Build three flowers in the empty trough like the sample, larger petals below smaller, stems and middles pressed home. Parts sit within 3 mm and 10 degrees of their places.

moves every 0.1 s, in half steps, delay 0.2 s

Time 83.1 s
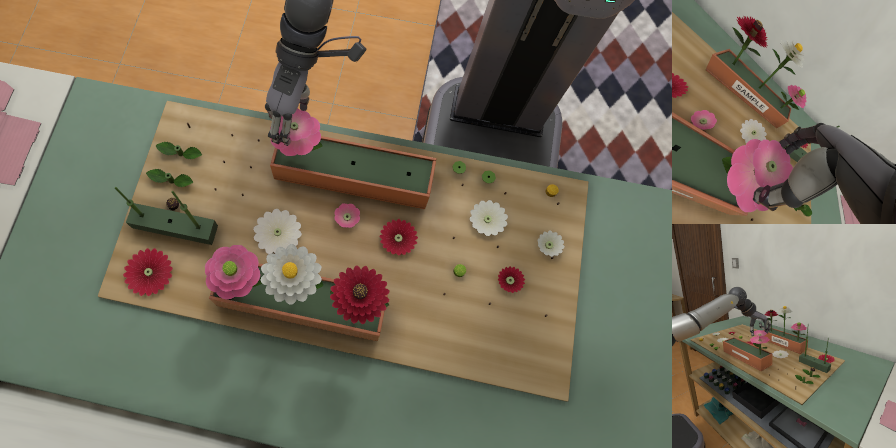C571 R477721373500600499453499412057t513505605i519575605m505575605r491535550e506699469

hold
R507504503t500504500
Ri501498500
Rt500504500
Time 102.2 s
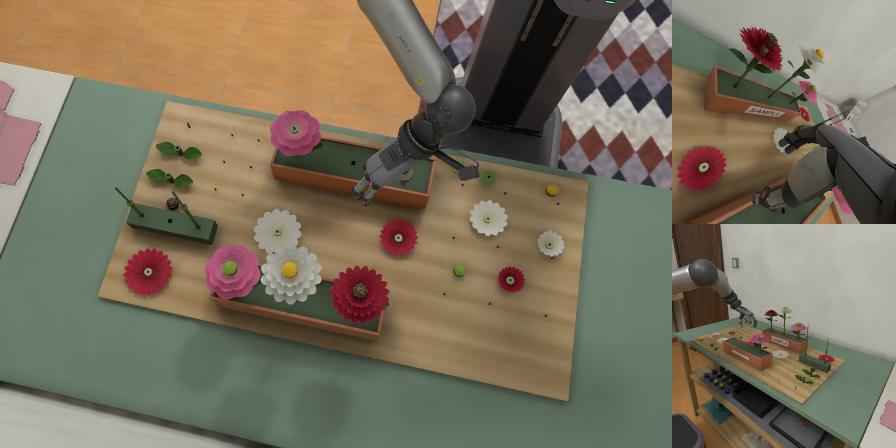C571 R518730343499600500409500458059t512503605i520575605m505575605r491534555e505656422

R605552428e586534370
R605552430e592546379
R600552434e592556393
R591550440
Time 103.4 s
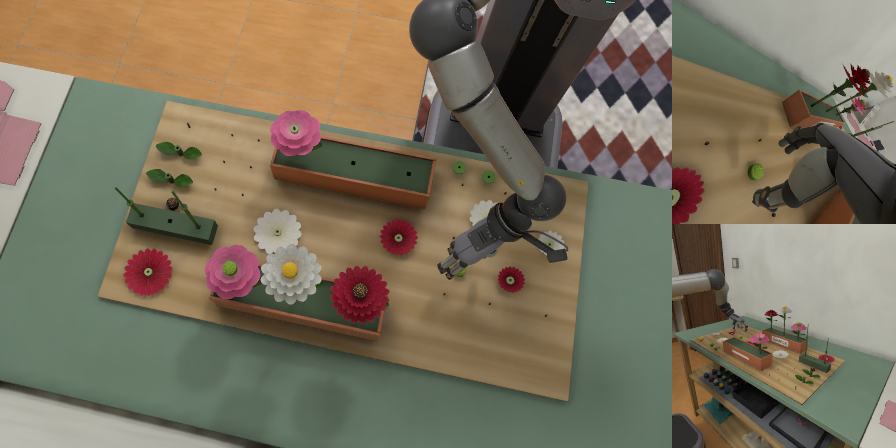C571 R552751319500600500409500458059t512503605i520575605m505575605r491534555e534666384

hold
hold
hold
R499500504
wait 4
R501514504t500507500i500494500m500492500
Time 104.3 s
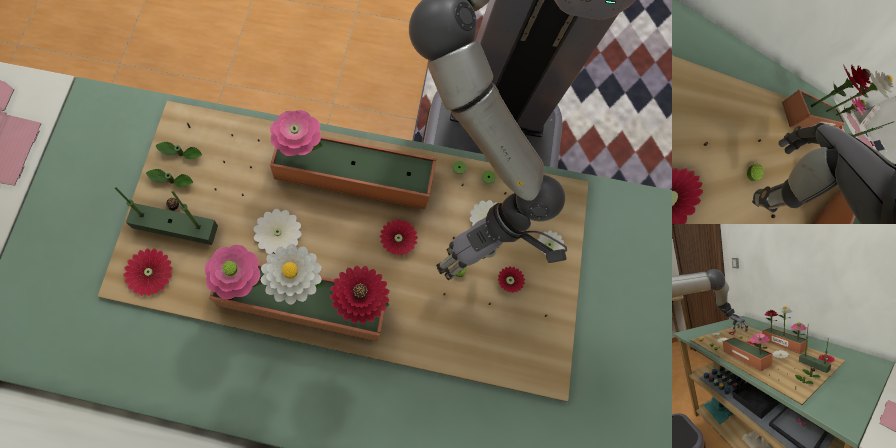C571 R551751319500600500409500457059t512503605i520575605m505575605r491534555e534666384

R499526504t500511500m500489500
R499542504i500494500m500495500
R499548504t500503500i500494501m500495500
R499546504t500499499i500499500m500499499
R501534504t501503499i499498500m500496499r500500499
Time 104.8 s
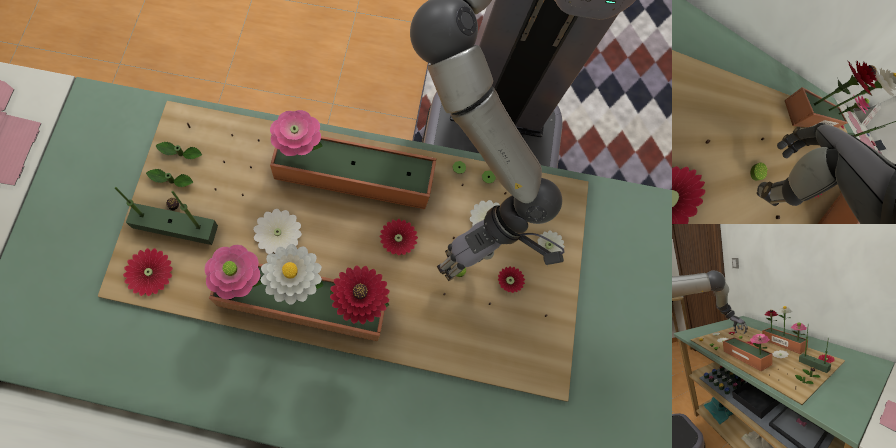C571 R551754318500600500410500457043t512512605i520569605m505567606r491534555e534667383

R501522504t500502500i500498500m500499500r500501500
Rt500503500i500497500m500498500e514530490
Rt500499500i500499500m500501500r500500501
Rt500500501
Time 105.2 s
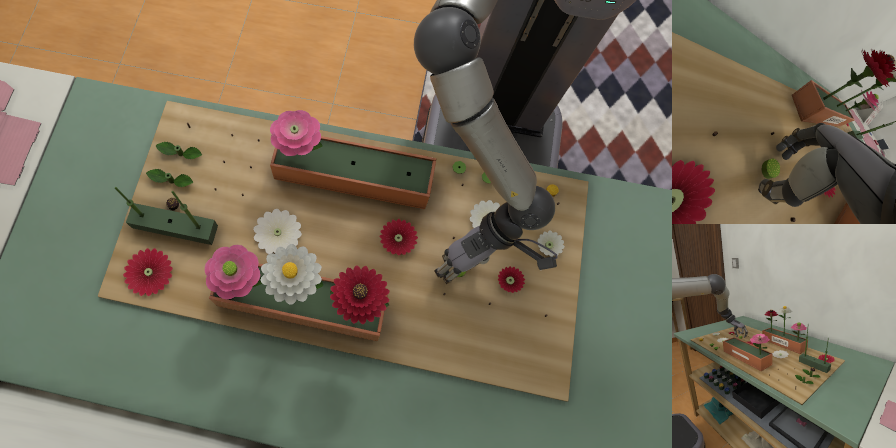C571 R551761318500600500409500457038t513514604i520566605m505564605r491534555e536671382

Rt500499500m500501500
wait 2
Rt500505500i500495500m500496500
hold
Rt500505500i500495500m500496500
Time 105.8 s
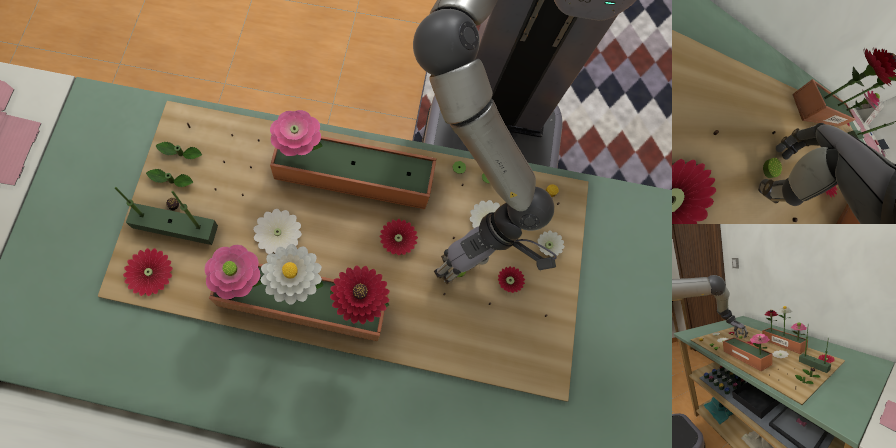C571 R551761318500600500409500457038t512514604i520565605m505565605r491534556e536672382

Rt500504500i500494500m500496500
Rt500504500i500494500m500496500
Rt500504500i500494500m500496500
Rt500504500i500494500m500496500
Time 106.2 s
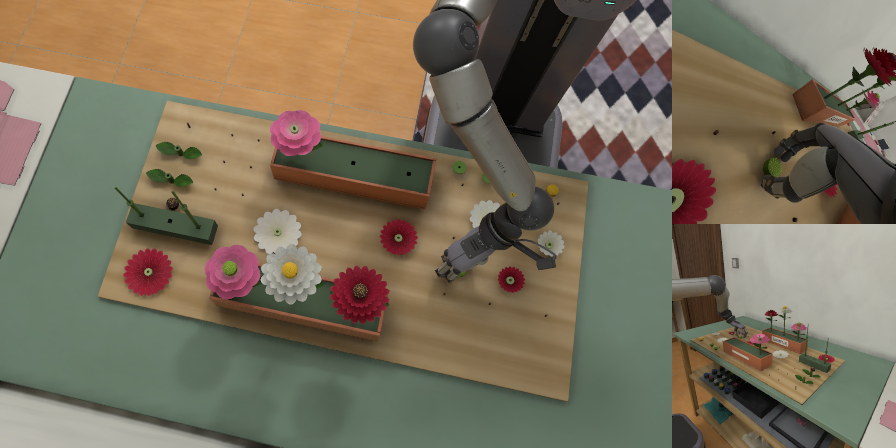C571 R551761318500600500409500457027t513519604i520558606m505560605r491534556e536672382

Rt500504500i500494500m500496500
Rt500499500i500499500m500496501
Rm500496500
Rm500495500
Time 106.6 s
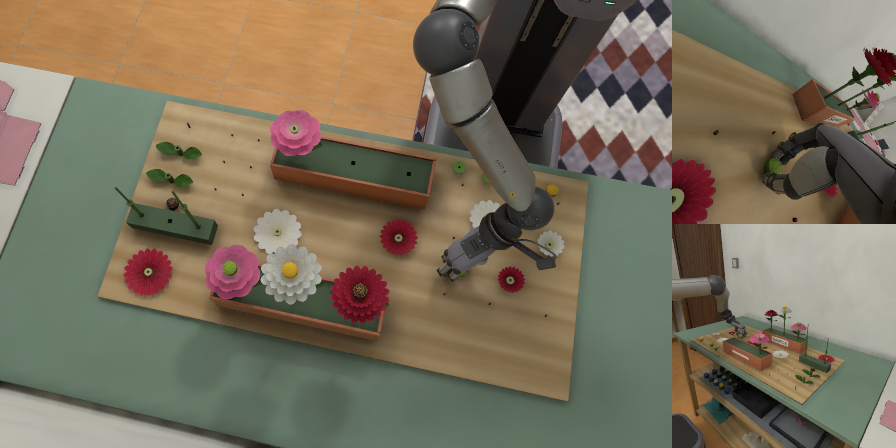C571 R551761318500600500409500457018t512523605i520552606m505555605r491534556e536672382

hold
Rt500507499i499496499m500499499r500500499
Rr500500497
Ri500496499
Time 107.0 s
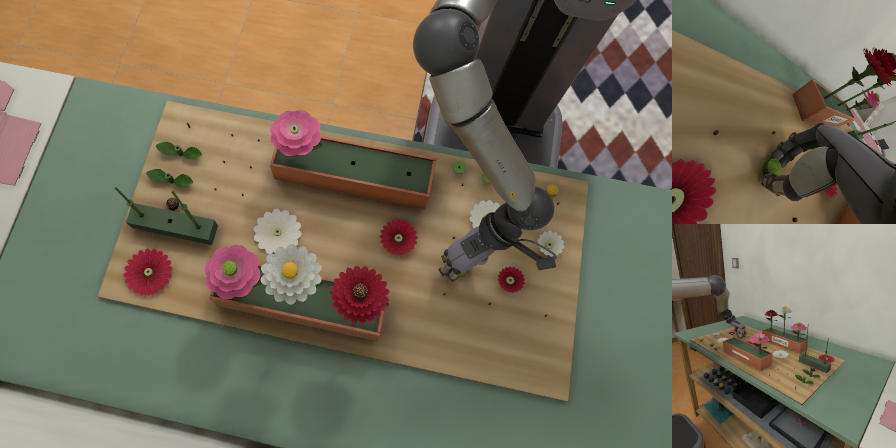C571 R551761318500600500409500457018t513520605i520552606m505551606r491534556e536672382

Rm500498499r500500498
R501494504t501506499m500497499r500501498
R503486505
R499472506r500501498
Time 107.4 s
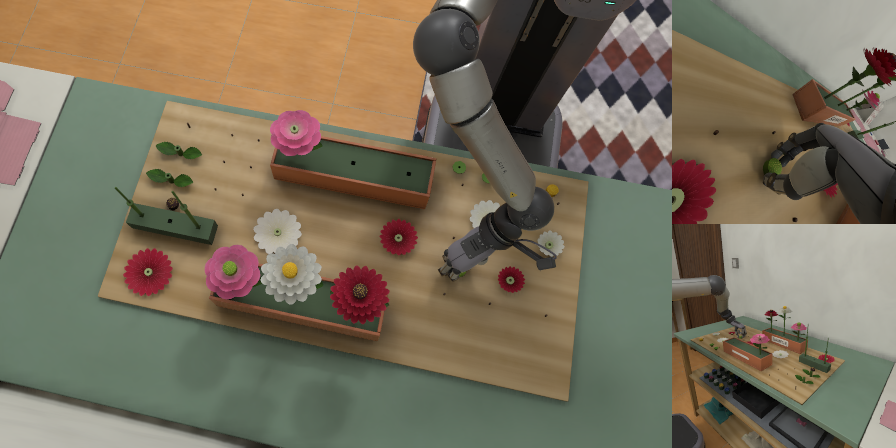C571 R551761318500600500409500457017t512522605i520551606m505552605r491534553e536672382

R496462509500502500500
R484454517500504500500
R472454527500506500500e479486514
R456452538500508500500e467486522
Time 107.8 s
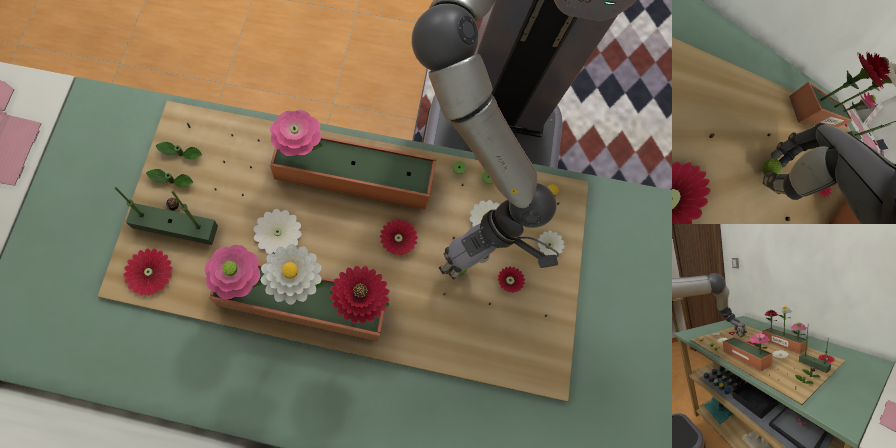C571 R551758319500600500409500457016t512522605i521551606m505551605r491535551e535669383

R444452546502510500500e457486533
R432452556502512500500
R425450563502514502500
R418448570500518502500t502507499i499496499
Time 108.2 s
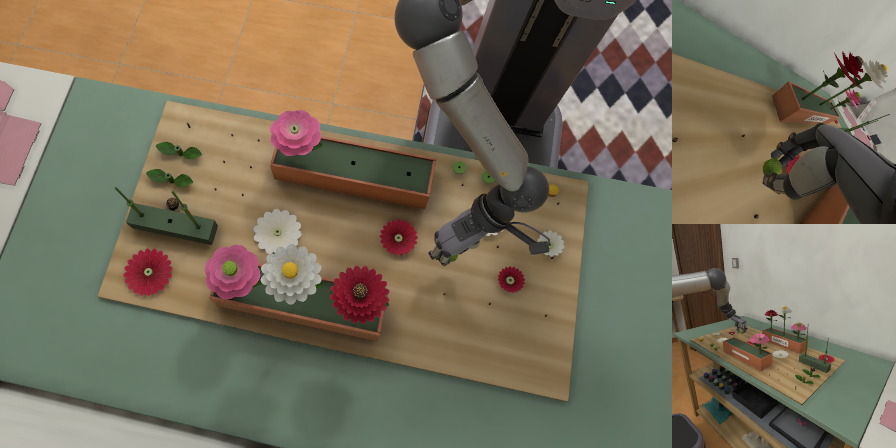C571 R544749324500600499408500461016t512522605i521551606m505551605r491535550e527664388

R411444573500520500500t502508498r500500499
R408442576500522500500i499495499e448486572
R406442576502522500500t501509498m500497499r500500499e452494572
R408442578502522500500i499494498r500500499e458500573
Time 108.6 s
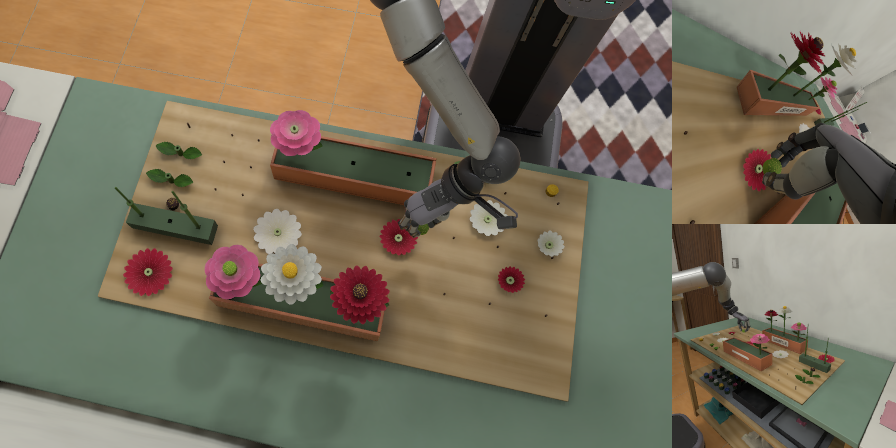C571 R530740334500600499404500470016t513522605i520551606m505551605r491535550e517658401

R408442578502524500500t500508498e463502574
R408442578502524502500e468506573
R406442578502524502500e472512572
R406442578502522502500
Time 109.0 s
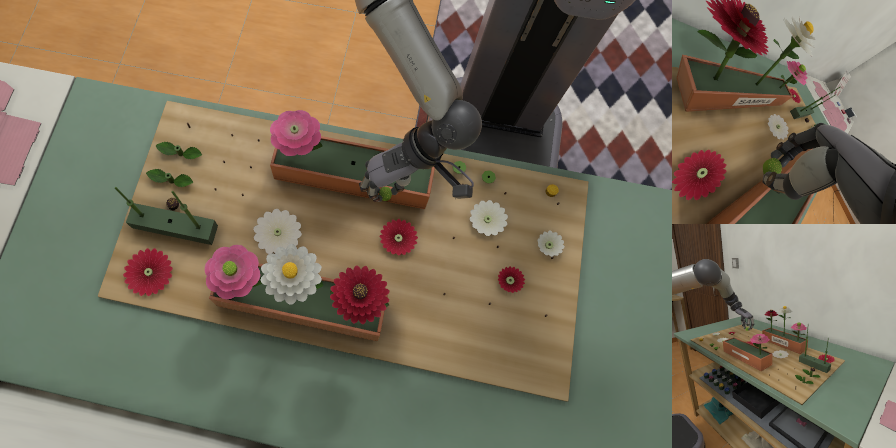C571 R514730347500600500401500483016t513523605i521551606m505551605r491535549e506656418

R405442580502522500500
R407442580502520500500
R410442579502518500500
R417448574502514500500
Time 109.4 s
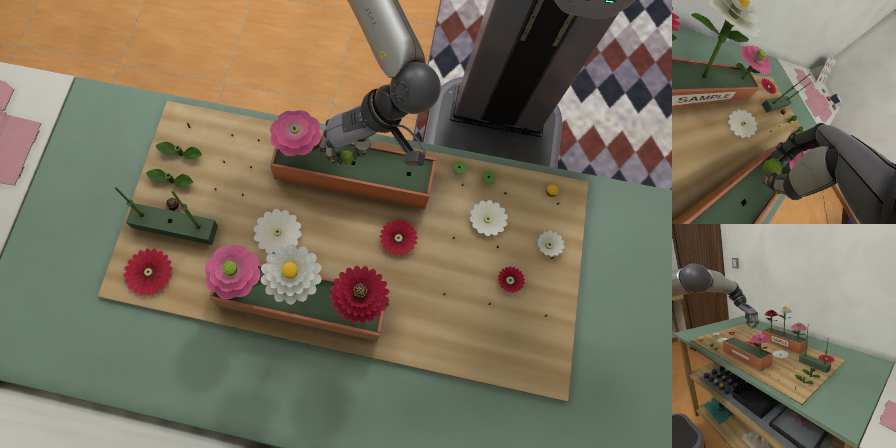C571 R497720359500600500400500497016t512523605i521551606m505551605r491535549e500661436

R428454566502512502500
R445470555502508502500
R460486541502506502500
R474500530t502507498i499496498
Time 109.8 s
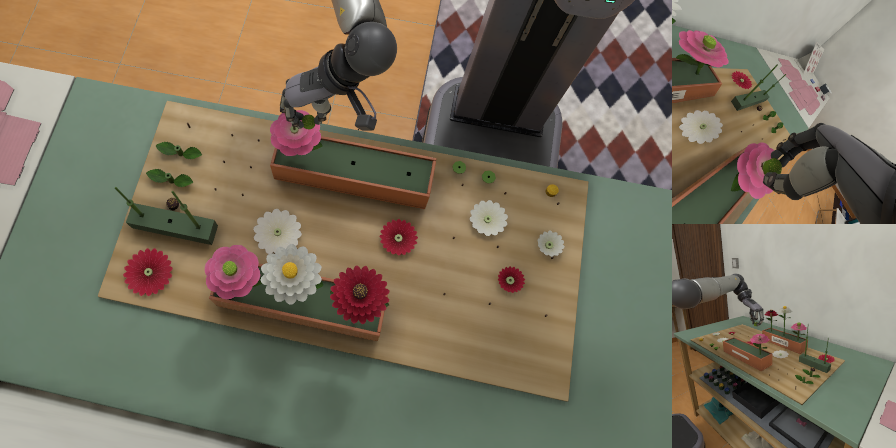C571 R484712369501600500400501505016t512523605i521551606m505551605r491535549e498671449

R486506520t502506499i499496499m500498500
R495506513
R498506510r500500501
R500504510
